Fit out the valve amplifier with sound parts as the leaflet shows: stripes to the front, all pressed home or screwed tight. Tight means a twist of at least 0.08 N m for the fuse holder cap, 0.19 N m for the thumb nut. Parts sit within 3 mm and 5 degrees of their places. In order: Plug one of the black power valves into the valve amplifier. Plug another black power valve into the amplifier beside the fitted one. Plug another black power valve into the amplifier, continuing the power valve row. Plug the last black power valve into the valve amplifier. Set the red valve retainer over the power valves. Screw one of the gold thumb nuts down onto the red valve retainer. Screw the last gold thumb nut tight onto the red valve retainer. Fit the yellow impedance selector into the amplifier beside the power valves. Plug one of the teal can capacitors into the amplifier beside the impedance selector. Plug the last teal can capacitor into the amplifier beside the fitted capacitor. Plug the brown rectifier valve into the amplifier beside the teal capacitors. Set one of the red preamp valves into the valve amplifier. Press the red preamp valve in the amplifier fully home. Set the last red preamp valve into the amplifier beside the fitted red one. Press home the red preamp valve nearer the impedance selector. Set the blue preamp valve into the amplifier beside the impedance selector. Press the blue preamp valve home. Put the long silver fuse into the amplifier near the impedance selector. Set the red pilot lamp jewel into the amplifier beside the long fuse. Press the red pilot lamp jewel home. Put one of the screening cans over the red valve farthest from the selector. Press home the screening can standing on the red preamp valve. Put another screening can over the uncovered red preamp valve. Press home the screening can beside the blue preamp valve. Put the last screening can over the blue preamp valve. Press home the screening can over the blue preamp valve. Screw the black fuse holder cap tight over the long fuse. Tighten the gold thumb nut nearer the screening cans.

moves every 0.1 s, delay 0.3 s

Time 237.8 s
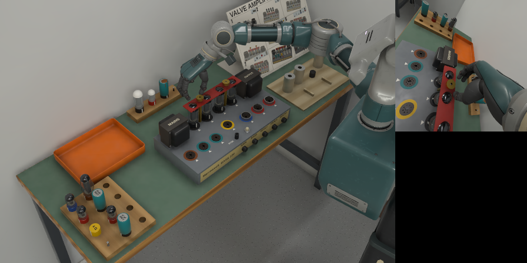C544 R493748551499600501408500460034t515522625i524571626m507571626r490540566l478539560e597700563

R514499527t504503500
R489501541t501501500
R471502527t499500500m498492498
R468502500e469497491
R486499469m500499500e485494496
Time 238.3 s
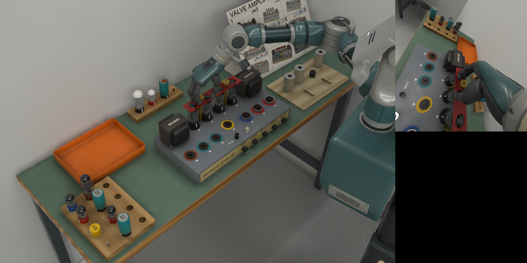C544 R503747549498600502409499459038t516523625i524573626m508579627r490540566l478539560e606700566

R508498456
R513498467
R506498481t513508500
Rt505506500
Rt501501500
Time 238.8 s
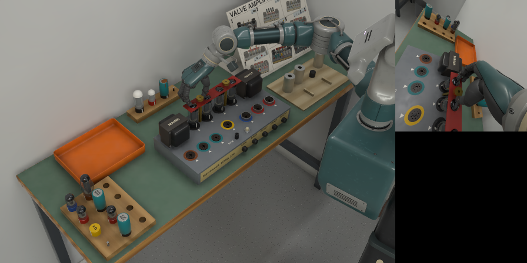C544 R497748543499600502408500460042t508514625i524571626m506571625r490540566l478539560e599699564

Rt499500500
hold
R501499499
R501499500
hold
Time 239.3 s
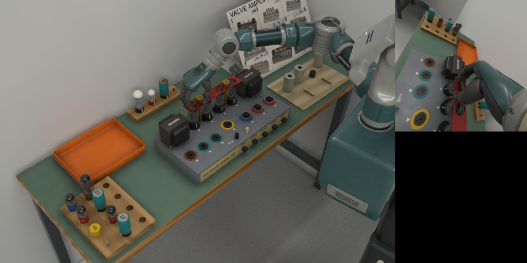C544 R497748541499600502408500460034t516523625i524571626m506571625r490540566l478539560e599699564

hold
hold
R518500505
R530500515
R517499531
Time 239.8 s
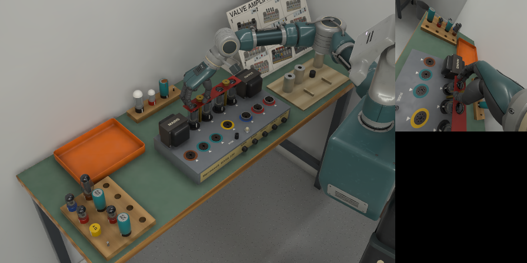C544 R497747541499600502408500460034t515522624i524571626m506571625r490540566l478539560e600699564

R490499539e489501498
R471502525m498489498e471499493
R468502500i497492499m499493498e467499491
R486500469i499497499m500499499e485498496
R509497457
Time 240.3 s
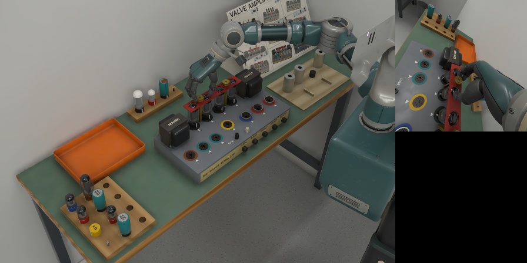C544 R500747554499600502409500460038t515522624i525577626m507573626r490540566l478539560e605700565

R529498474
R533498498t508506500
R514499528t502503500
R490501540t500501500i500501500
R472503527m498490499
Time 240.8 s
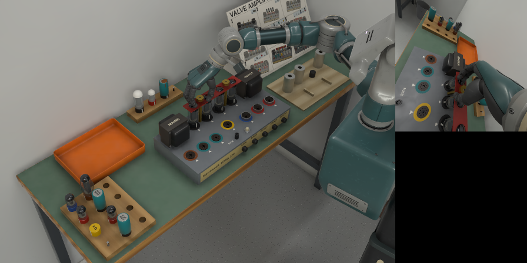C544 R502747543499600502408500460035t514521625i523571625m506571625r490540566l478539560e603698565

R468503501i498493500e468498491
R486499469i500497500m500499500
R510497456i500499500
R530498474m500501500
R533498498t509507500
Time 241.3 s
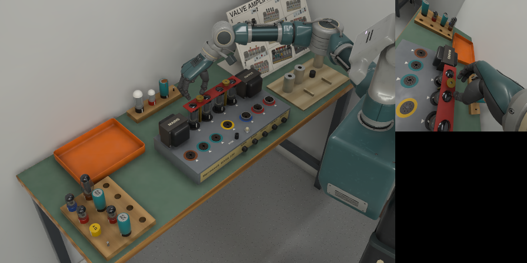C544 R494748552500600501408500460033t515523624i523572625m506571625r490540566l478539560e598700563

R514500529t503503500
R490501541t501500500
R472503527t499500500m498490498e473501494
R468503501
R486499470m500499500
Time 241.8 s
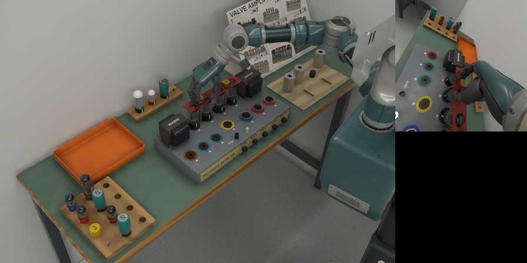C544 R503747549498600501409499459039t516523625i525574626m507580627r490540566l478539560e607699566

R510497457
R530498475
R533499498t509506500
R514500528e514502504
R490501541t501501500e490503498
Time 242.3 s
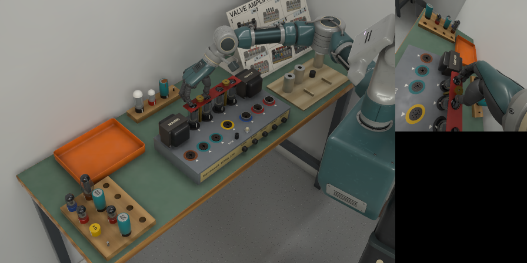C544 R498748544499600502408500460038t510518625i524571625m506571625r490540566l478539560e600699564

R472502528m498491498e472501494
R469503501m499494498
R486499469m500499500
R510499457
R530498475
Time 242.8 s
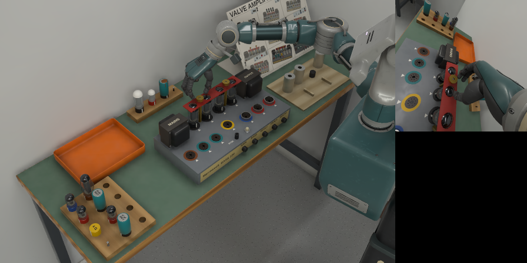C544 R497748554499600501408500460034t515523625i524572625m506571625r490540566l478539560e601699564

R534498497t512505500
R514499527
R492501539t501500500e492504499
R485502522t499500500m498491498e486500497
R490502494m499493498e490498498
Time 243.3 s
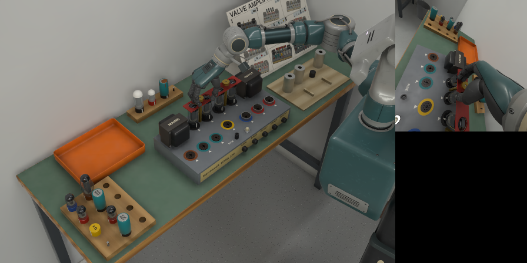C544 R504748544499600502408500460035t515522625i523571625m506572626r490540566l478539560e606698566

R496500483t499500500i499494499m500499499
R499498489
Ri500499500
Ri500501500
hold
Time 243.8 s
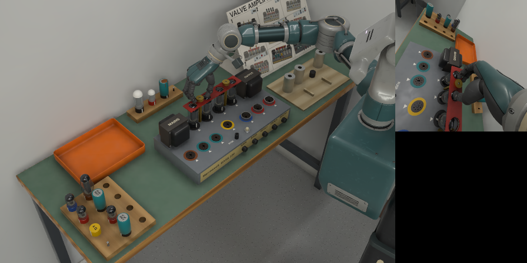C544 R500748549499600502408500460033t515522624i523571625m506570625r490540566l478539560e603698565

hold
hold
hold
R500500498
R499500497
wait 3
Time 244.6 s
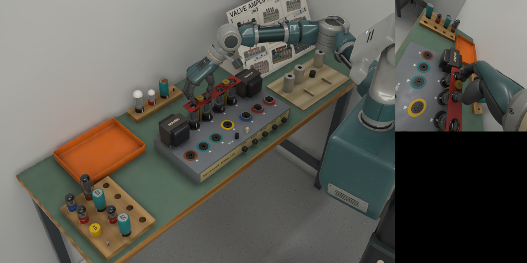C544 R499748549499600502408500460034t515522624i523571625m506571625r490540566l478539560e602698565

Rt500505500i500496500m500496500
R501500498t500511500i500491500m500490500
Rt500506499i500499500m500498500
R500500498t502522493i499490498m499490497r500500498l501500498
Rt505539481i498481493m499483491r500500497
Rt507548470i497474489m499476487l501500497
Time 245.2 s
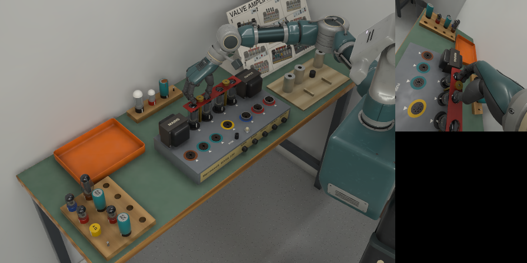C544 R499748548499600502408500460026t515527624i523568625m507567625r490540566l478539560e602698565

Rt507547471m499479489r500500497
Rt508547471i495476490m500478489r500500497l500500498
Rr500500497l500500498
R498498496t508544472i490477490m503484492r500500497l500500498
Rt506539477i487480491m503488494r500500497l500501498
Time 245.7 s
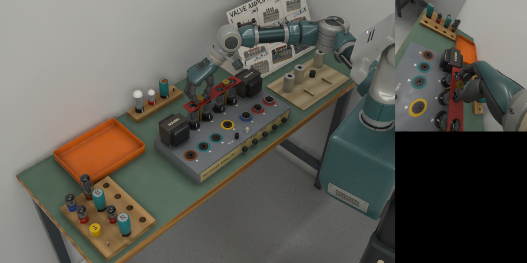C544 R500749548499600502408500460013t514533623i527562624m502561623r490540563l479539557e602699565

R498498494500500500500t505533483i488482492m502490495l500501498
Rt503526488i489483493m499494497r500501497l500501498
Rt502522491i496485495m500498499l500501498
R500499493500500500500t502520493i496487496m500499500
R500499494500507500500t503523491i497484494m501498499r499501499l500501499
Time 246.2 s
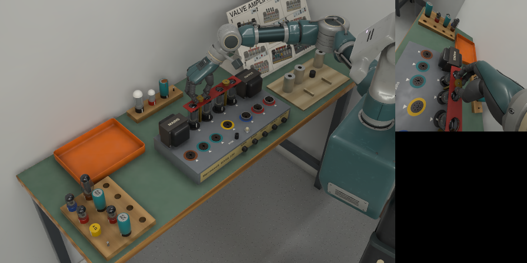C544 R499748549499600502408500461013t516534623i526566625m506558623r490540559l479540553e602698565

R500499493500515500500t504528488i497482493m500495498
R500499494500518500500t505534484i497480492m500492496r499502499
R500498494500519500500t508540478i496476490m500487494
R500498494500519500500t510542476i496475490m500485493
R500499494500519500500t512542476i497475489e499490499
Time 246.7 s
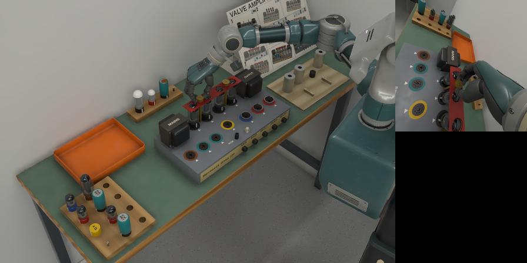C544 R499748549500600502404500471015t514533623i524565625m506559623r490542556l478542551e603697565

R500499494500520500500
R500498493500520500500t514539479i494477490m499486493
R500498493500519500500t515533483i490482492m499488494
R500498493500519500500t517526488i491484493m499491496
R500499495500519500500t518524490i496485495m500492497
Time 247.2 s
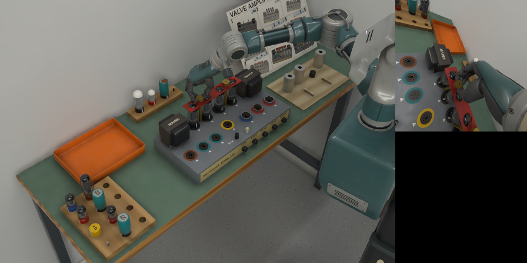C544 R500748549500600502400500507010t509535622i531560624m507560624r490543556l478542551e604692565

R500499495500519500500t519523491i496486495
R500499495500520500500t519523491
R499499495500519500500t518523491i496484494
R499499495500515500500t518524490i496483494e489496496
R499499493500510500500t518527488i497482493m499491496
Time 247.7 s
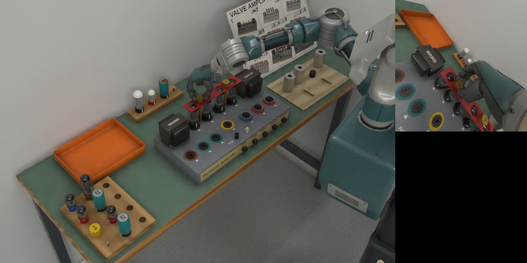C544 R500748548500600502409500541014t509534623i525564625m506562624r490543556l478542551e601691564

R498498493500507500500t517528486i497480492
R498498493500506500500t518529486i497479492
R498498493499506500500i497478491
R497498493499507500500t518529485
R497498492500512500500
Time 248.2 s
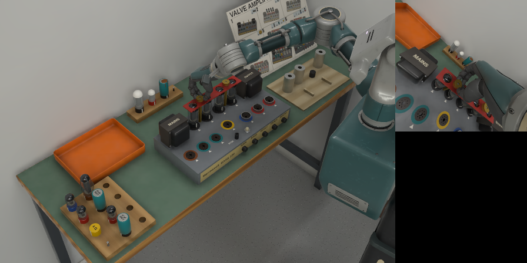C544 R501748549500600502421499561011t511535623i524565625m506558623r490543556l478542551e597690562

R497498492500515500500t519527486m500497499
R497498492500511500500t520526487m500498499
Rt520525488
Rt508522490i497485495m500495497
Rt507524490i498483495m500493498
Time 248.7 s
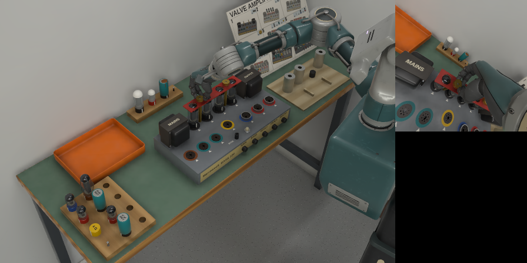C544 R501748549501600501434500575009t509537622i524565625m506557622r490543556l478542551e593690561

hold
Rt509513496i499488497m500501501r500499502l500499501
R496497492t508495502i500498499m500511503r500498506l501499502
Rt508483504i500505500m500517504l501498507
Rt508481504i500505500m500518504r500499508
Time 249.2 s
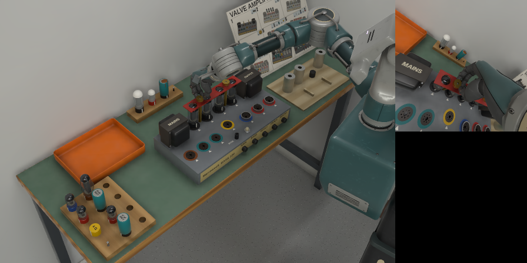C544 R501748549501600501438500578003t507541621i523565625m506553621r490543556l478542551e592690560

Rt509483502i500505500m500513502l500499505
R500499499t502493500i500502500m500507500r500499503
Rt500499500m500501500r500500501l500500501
Rm500498500
Rt499502500m500496500l501500501
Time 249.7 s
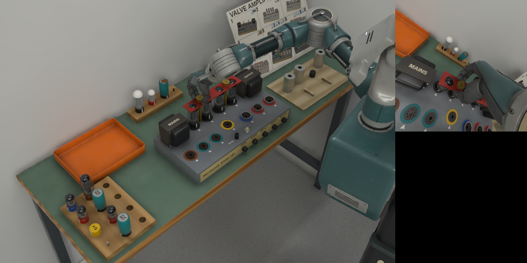C544 R499748546501600501437500577034t515523625i524571626m506572626r490540565l479540558e590689560

hold
hold
hold
hold
hold
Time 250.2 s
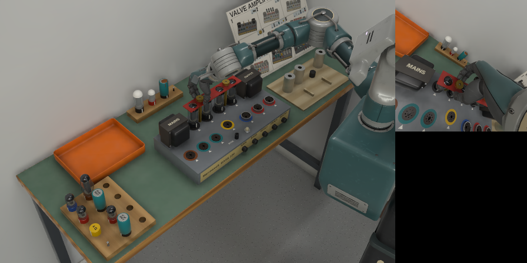C544 R500748547501600501437500578035t515522625i524572626m506571626r490540566l479539560e591689560

R500499499500492500500
R500499499500484500500e512501505
R500500499500481500500
R500500499500480500500
R500500499500480500500
R500499499500481501500e512502504
R500499499500481501500
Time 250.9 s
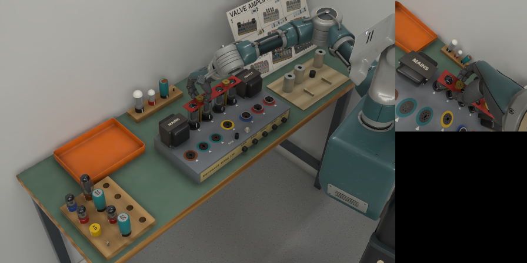C544 R500748547501600501426500567034t515522625i524572626m506571625r490540566l479539560e595690562

R499499499500481500500
R499499499500481500500
R500500498500481500500
R500500499500481500500
R500499499500481500500e503503501
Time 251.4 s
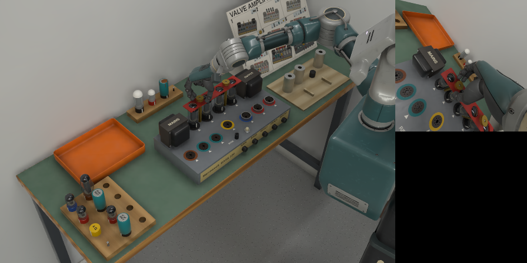C544 R499748547500600502406500533034t515522625i524572626m506571625r490540566l479539560e601691564

R500499499500481500500
R500499499500481500500
R500500499500480500500
R500500499500480500500
R500499498500481500500
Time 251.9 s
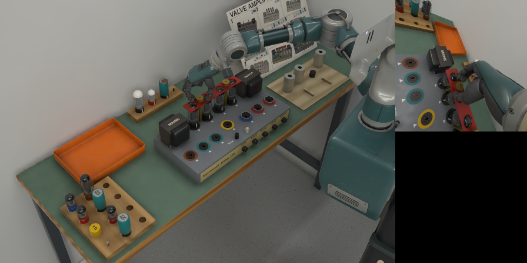C544 R499748548500600502400500498034t515522625i524572626m506571625r490540566l479539560e604693565

R500500498500482500500
R500501498500489500500
R500501499500496500500
hold
hold
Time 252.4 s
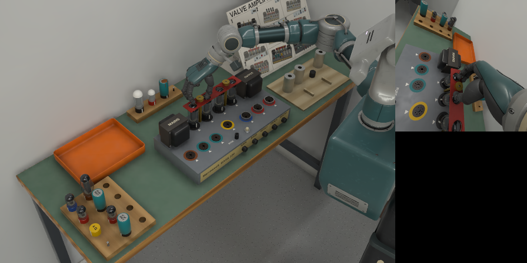C544 R499748548500600502406500466034t515522625i524572626m506571625r490540566l479539560e602698565

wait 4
R502500499t500506500i500494500m500494500
Rt500511500i500489500m500489500
R502500499t501514497i499493499m500493498r500500499l500500499
Rt500501500i500498500m500498500r501500500l500499500
Rt500509498i499494499m500494498
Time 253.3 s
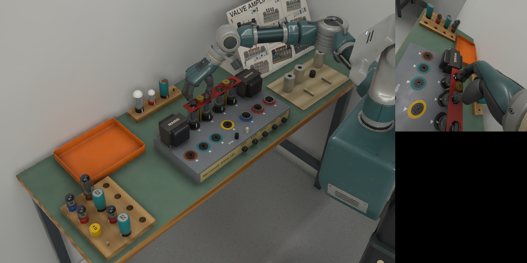C544 R499748548499600502408500460032t515523625i524571626m506570626r490540566l479539560e602699565

Rt502528489i498483494m499484493r500500498l500500498
Rt506546475i496474489m499475487r499500497l501500497
Rt507549470i496473488m499474486
Rt506547472i498474488m500476487r500500497l501501497
Rt506546473m501478488r500500497
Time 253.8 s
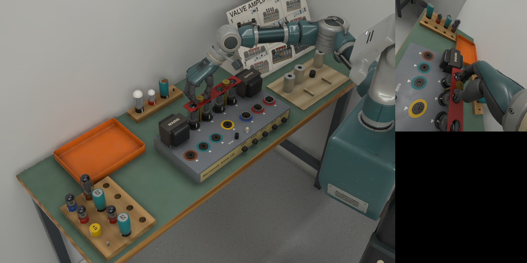C544 R499748548499600501408500460019t515529625i523563626m506564625r491540566l479539560e602699565

Rt504541478i497477490m501481490l500500498
Rt501535483i497481492m500484492r500500497l500500498
Rt499529488i498484494m499487494l500500498
Rt498523491i499487496m499490496r500501497l500501498
R501499497501501500500t497517494i497491497m500493497l500501498
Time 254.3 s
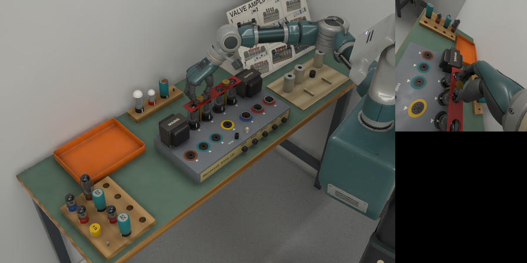C544 R499748548499600501408500460015t517531624i524562625m506561624r490540561l479540555e602699565

R501499497501508500500t497514496i497492498m500494498r500501498
R501499497500515500500t498515495i498491497r500501499l500501499e505491501
R501499498500518500500t500523492i498488496m500489496l500501499
R501499498500519500500t502527489i498486495m499487494r500501499
R500499498500520500500t504530488i497485494m499484493r499501499
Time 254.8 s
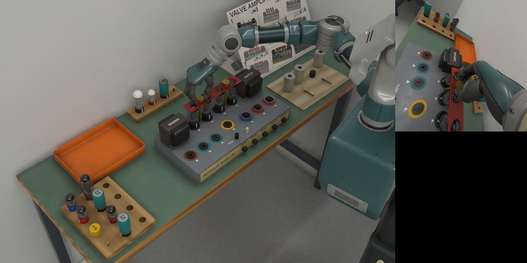C544 R499748548499600502406500465017t516530624i524563626m506562625r490541557l478541552e603698565

R500499499500518500500t506531487m499484492r499501499
R500499499500511500500t508530487
Rt510530488
hold
Rt511528489m500484493
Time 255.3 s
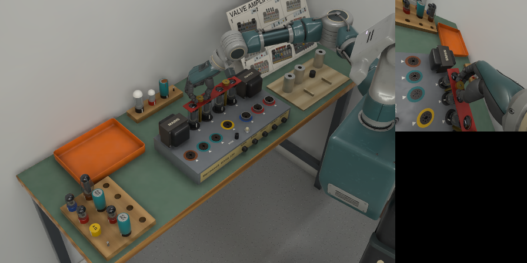C544 R499748547500600501400500499015t510531624i525560625m506563625r490542556l478542551e604693565

R501499500501502500500t511527490i497489496m500485494e498495499
R501499500501507500500t511525490m499486494
R501499500500512500500t511525491
R501499500500515500500t512523491i497490496m499487494
R501499500500515500500t512523492
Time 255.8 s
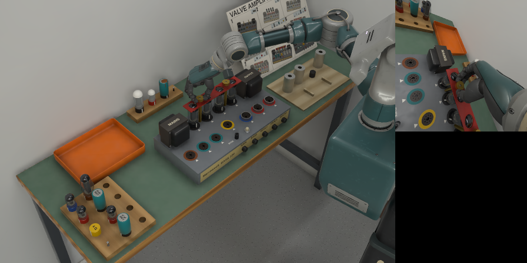C544 R499748547499600502400499503015t510531624i525560625m507563625r489543556l478542551e604692565

R501499501500510499500t513523492
Rt513524491i497488496m499485494
Rt514526490m499484493
hold
Rt511520493i497490496m500488495
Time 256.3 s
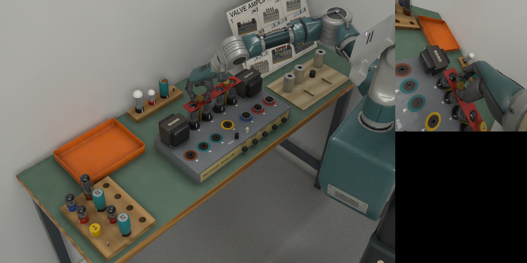C544 R499748547500600501403500523016t510531624i525561625m506564626r489543556l478542551e603691565

R501499500t503507499i499497499m500496499
R501498500t499500500i500501500m500501500
Rt500499500i500501500m500501500
Rt500498500i500502500m500502500
Rt501498500i499501500m500502500
R501498499t501494500i499505500m500505500r500499501l500499501
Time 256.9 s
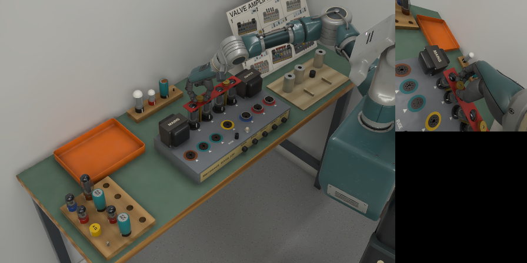C544 R499748547500600501403500523018t510530624i526561625m506565626r489543556l478542551e603691564

R500494498t502494500i499507499m500505499r501497503
R500488498t503495500i498507499m500503499r500498506l501498505
R500484498t503498500i499503500l501499504
R500483498r500500503
R500489498r500500502l500500502
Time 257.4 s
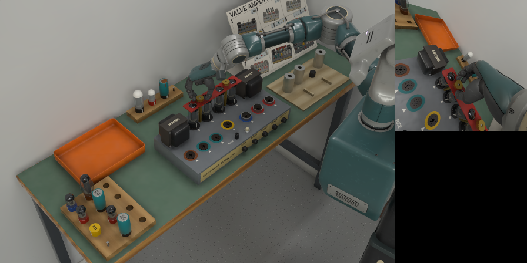C544 R500747548500600501403500524029t512525624i525568625m506570626r490541557l478541551e603690564

Rr500500502
Rr500500502l500500502
Rr500500502
Rr500500502l501500502 B500501501
Rr500500502 B500507505
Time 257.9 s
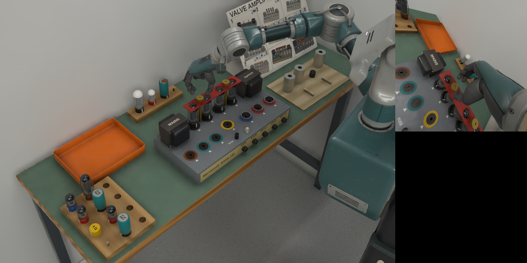C544 R500741548500600501403500524033t514523624i524571625m506571625r490540563l478539556e603688564

B499518514
R499499497l500500501 B499532524
B498544534
R498499496501500500500 B497554541
B496560546
B496563548
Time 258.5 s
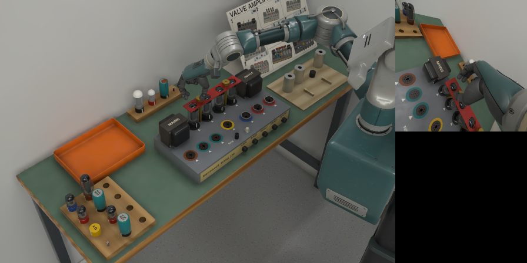C544 R492741538500600501402500521033t514523624i524571625m506571625r490540566l479539559e594688558

B496563549
B496560547
B497554543
B498547537
B498537529
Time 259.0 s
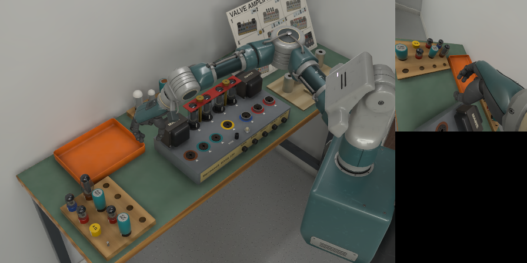C544 R460741488500600502400500504033t514523624i524571625m506571625r490540566l478539559e558688526

B499525519
B499511509
hold
hold
hold
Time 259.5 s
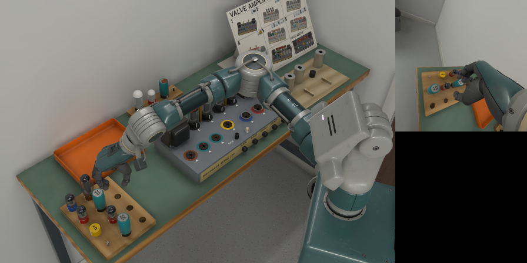C544 R443741450500600502400500491033t514523624i524571625m506571625r490540566l478539559e535688498

hold
hold
hold
hold
hold
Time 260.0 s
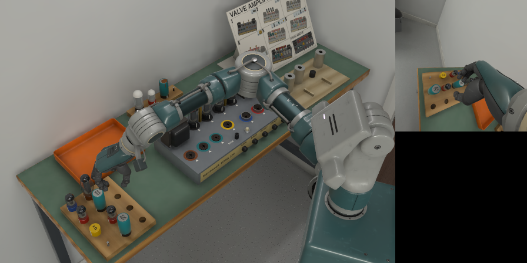C544 R443741449500600501400500491033t514523624i524571625m506571625r490540566l478539559e535688498

R498494497500501500500t501495500i500504500m501505500
R493491495500503500500t501494500i500506500m501506500
R486495492500507500500
R479506490500509501500
R475521489500511501500
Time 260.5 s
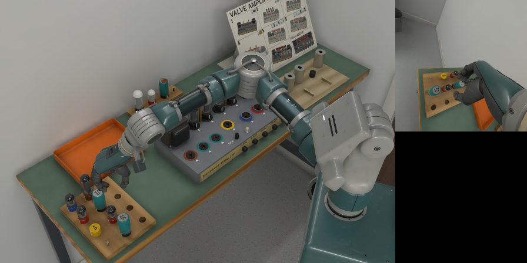C544 R442740448500600501400500491035t515522624i524572625m506572625r490540566l478539559e534687497

R474534489501512500500
R478543490501511500500e476517479
R484547491500508501500
R490547494500505501500
R495546497500503501500
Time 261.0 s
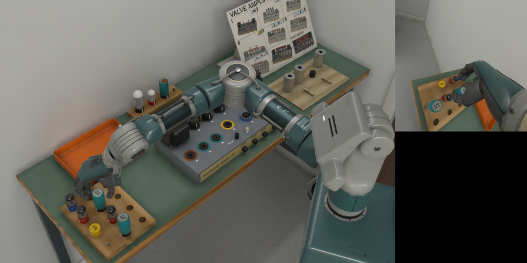C544 R431747443500600501400500508045t515517624i524577625m507577625r490540566l478539559e523690488

R498537498
R500525498e496514495
R501512498e499505498
R501504499e498502498
hold
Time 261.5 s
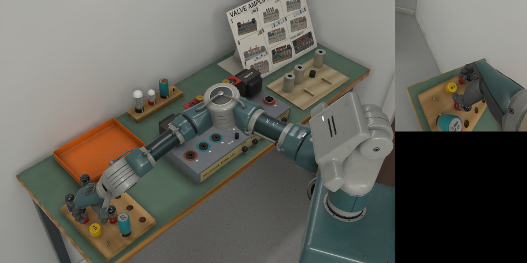C544 R425771441500600501402499517045t515517624i524577625m507577625r490540566l478539559e517703482

hold
hold
hold
R501499499
R501499500
hold
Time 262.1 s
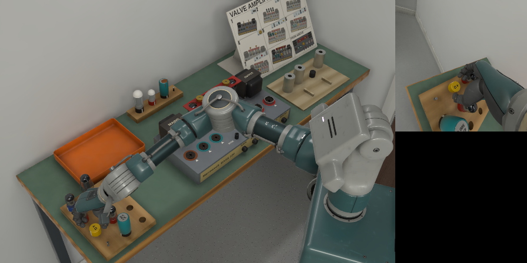C544 R425775440499600501402499517045t515517624i524577625m507577625r490540566l478539559e516704481

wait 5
R501506498t500505500i500495500m500495500
R501512497e498504496
R501515497i500495500
R501513498t500504500i500495500m500495500
R502510499i500495500m500495500
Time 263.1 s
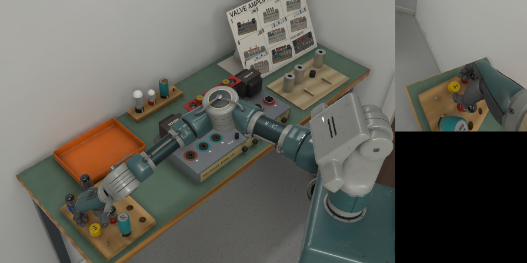C544 R425775441499600501402499517043t515518624i524576625m507576625r490540566l478539559e516704481

Rt500503500i500495500m500495500
Rt500503500i500495500m500495500
Rt500503500i500495500m500495500
Rt500499500i500499500m500495500
Rt500504499i499497499m499498499
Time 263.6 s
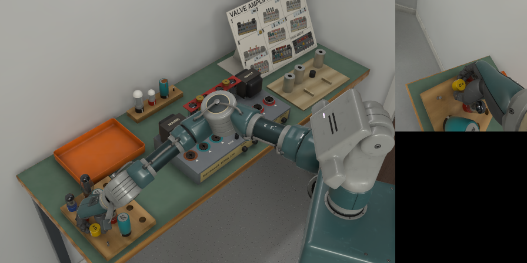C544 R426781440499600501402499517029t515524624i524568625m507568625r490540566l478539559e516707480

Rt501516496i498493498m499494497r500500498l501500498
Rt502526492i498488496m499490495r500500497
Rl501500497
Rt502524493i499487496m500489496r500500497
Rt502524492r500500497l500500498
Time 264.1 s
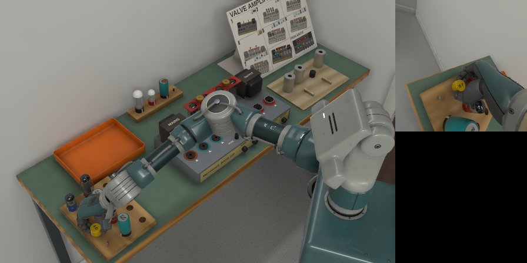C544 R426781440499600501402499517025t515525624i524565625m506564625r490540566l479539559e516707480

Rt502525492i498487496m500488495l500500498
Ri497486496r500500497l500500498
Rt502526492l500501498
Rt502527491r500501497l500501498
R500498499t503530489i498484495m499486494l500501498
